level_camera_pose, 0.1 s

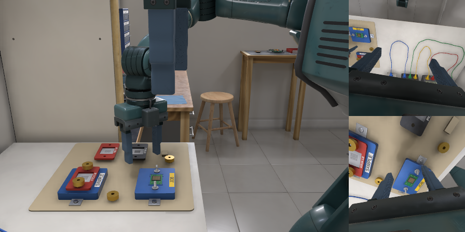R -72 312 654, 0 100 -1, 78 1 63, 65. L -2 62 340, 0 100 0, -13 0 -99, 110. Base. Camera 376, 0 32 95, 100 0 0
R482578414500600499578501563065 L499516335500600500487500401110 B500500500

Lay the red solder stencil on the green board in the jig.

R478578419500600499548501588065
